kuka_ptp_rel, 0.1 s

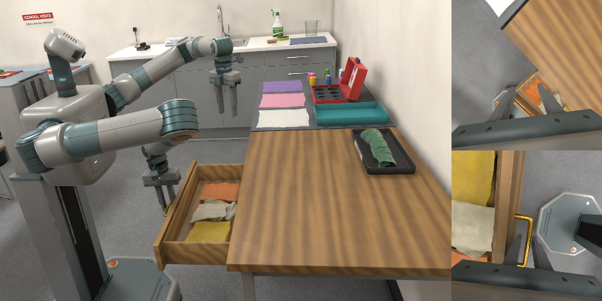R joints 103 2 -123 135 -108 61 45, 340 1 723, 7 0 -100, -100 -1 -7, 27. L joints 116 51 -98 109 109 -97 -67, 546 288 1003, 0 1 -100, 82 -57 0, 60. Torso joints 574. Base. Camera 783 -1131 1497, -16 89 -42, 99 14 -9

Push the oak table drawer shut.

R: PTP_REL {A1 -0.09, A2 -0.01, A3 -0.06, A4 -0.22, A5 0.12, A6 -0.07, A7 -0.21}
R: GRIP(14.2)
